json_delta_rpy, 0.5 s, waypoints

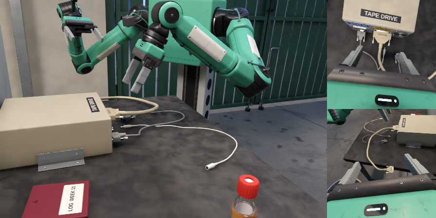R 511 -210 223, 34 82 -46, 93 -35 7, 110. L 722 153 146, 36 -30 -88, -64 -77 0, 90. Camera 1327 588 351, -82 -45 -35, -49 87 4

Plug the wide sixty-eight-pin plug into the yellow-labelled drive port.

{"right": {"position": {"x": 0.3, "y": -0.2, "z": -0.2}}, "left": {"position": {"x": -3.9, "y": 3.0, "z": 4.4}, "rotation": {"roll": 0.0, "pitch": 0.3, "yaw": 0.0}}}
